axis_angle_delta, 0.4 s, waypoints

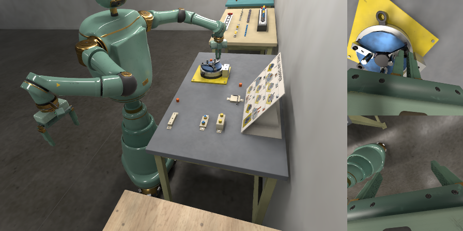R 162 -579 274, 0 0 -100, 0 -100 0, 110. L 433 530 118, 0 0 -100, 88 48 0, 9. Base. Camera 855 -909 805, -40 67 -63, 89 44 -10

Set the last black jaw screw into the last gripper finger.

right position: 0.0 -0.1 0.0
left position: 0.0 0.0 -0.3; rotation: 0.36 0.43 -0.83 0.7; gripper: 0.0
base: 0.0 0.0 0.0
